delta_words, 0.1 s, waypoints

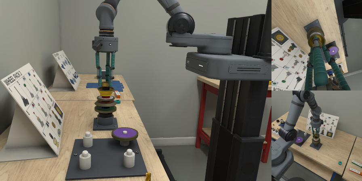R -124 202 972, 0 100 0, 91 0 42, 38. Base. Camera 403, 1 23 97, 100 -4 0

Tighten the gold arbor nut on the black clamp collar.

R near 2 cw 27 close 11 B500501500
